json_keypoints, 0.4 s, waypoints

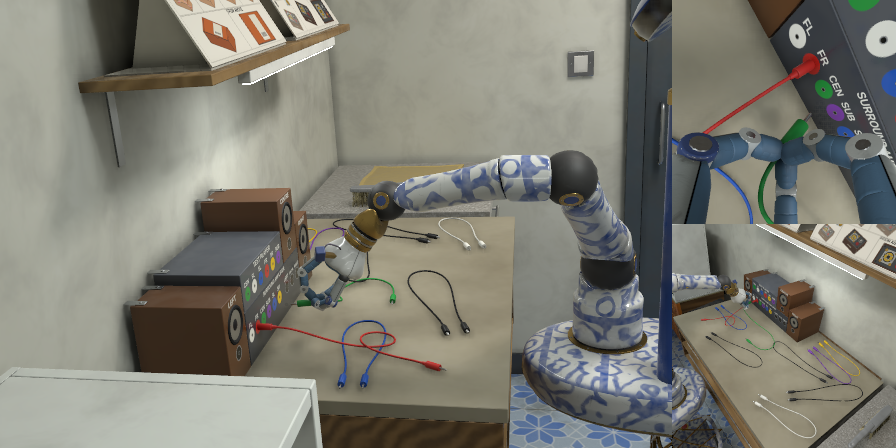R 596 309 88, 60 20 -77, 56 -80 23, 1, tips 0 -10 132, 6 3 129, -7 6 133. Base. Camera 29 1586 687, 35 -89 -30, -94 -34 -8
{"arm": {"points": [524.0, 284.6, 180.9, 590.3, 316.9, 85.7, 602.0, 300.3, 90.5], "thumb": [0.0, -9.5, 132.3], "index": [5.6, 2.8, 129.3], "middle": [-7.1, 6.2, 133.1]}, "base": [0.0, 0.0, 0.000]}

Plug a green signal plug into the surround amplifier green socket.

{"arm": {"points": [555.7, 313.6, 153.2, 629.6, 332.6, 59.9, 637.1, 314.6, 64.4], "thumb": [0.0, -1.1, 126.1], "index": [-2.4, -1.2, 123.2], "middle": [5.7, -2.8, 122.0]}, "base": [0.1, 0.0, 0.000]}
